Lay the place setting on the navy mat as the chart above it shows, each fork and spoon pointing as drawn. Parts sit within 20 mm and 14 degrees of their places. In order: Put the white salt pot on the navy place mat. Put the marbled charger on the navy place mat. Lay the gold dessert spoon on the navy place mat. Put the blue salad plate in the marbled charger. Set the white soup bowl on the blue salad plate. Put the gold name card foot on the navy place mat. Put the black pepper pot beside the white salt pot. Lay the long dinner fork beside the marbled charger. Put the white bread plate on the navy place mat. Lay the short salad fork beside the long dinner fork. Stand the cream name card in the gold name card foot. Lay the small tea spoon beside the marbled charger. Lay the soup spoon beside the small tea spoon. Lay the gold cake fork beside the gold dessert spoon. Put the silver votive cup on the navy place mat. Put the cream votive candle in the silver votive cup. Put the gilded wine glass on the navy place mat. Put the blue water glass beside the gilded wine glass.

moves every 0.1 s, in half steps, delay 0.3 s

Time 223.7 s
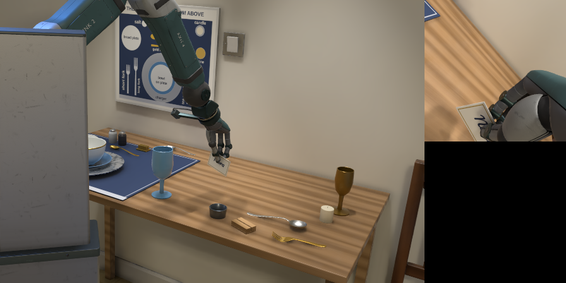C518 R509614575510599491559501580000t515540624i521552625m504551625e451492512

R512502483 B501500501
Ri499494498m501494497 B510500510
R512502483502498500500 B525501525
R511502489 B538501540
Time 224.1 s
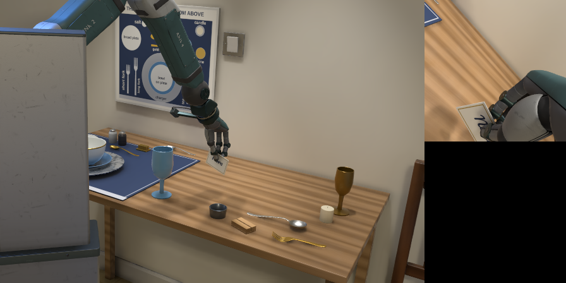C518 R509614576510599491559501580000t515540624i521552625m504551625e451492512

B543502545
R514500484 B538501541
B524501528
R518500482 B510500511
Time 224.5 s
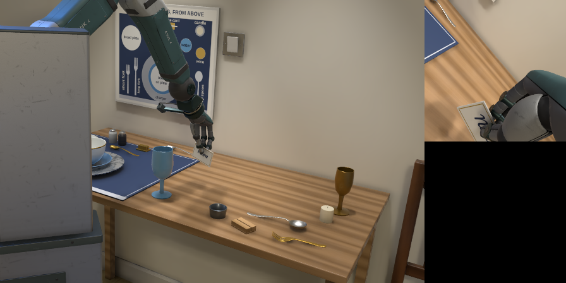C518 R495614595511599493552501585000t515540624i521553625m505550625e444492524

R521500481 B510500500
B522500497
B537500499
B548500499
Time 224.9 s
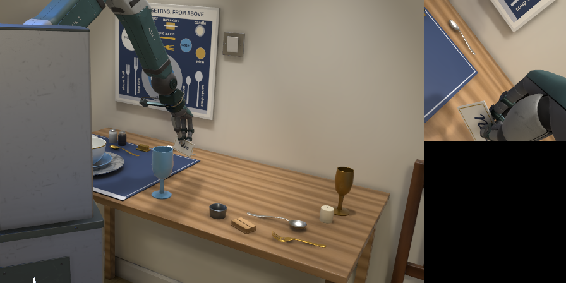C518 R483614609512599493546500589000t515540624i521553625m505550625e435492537

B555500499
B560500499
B561500500
B559500500
